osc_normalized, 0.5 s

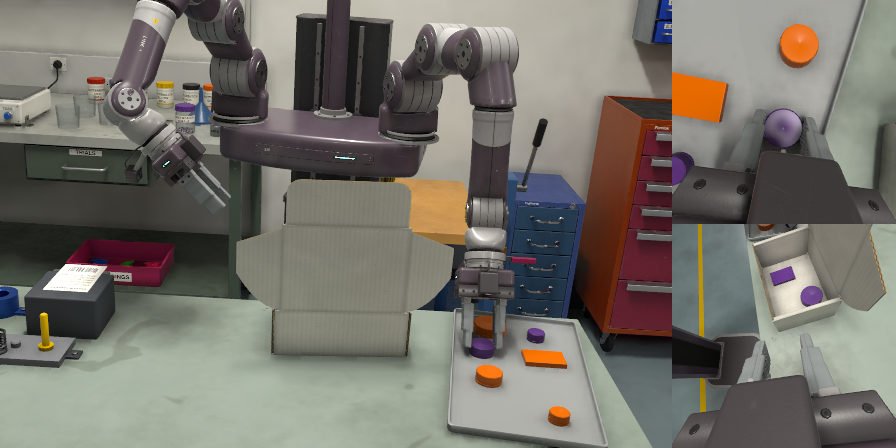R 472 -91 221, -10 69 -71, 99 13 -1, 36. L 472 384 25, 47 8 -88, 18 -98 0, 41. Base. Camera 1712 343 657, -93 -17 -34, -20 98 5

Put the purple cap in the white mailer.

[-0.001, -0.001, 0.000, 0.000, 0.000, 0.000, 0.23, -0.148, -0.340, 0.500, -0.007, 0.037, 0.046, 0.23, 0.000, 0.000, 0.000]
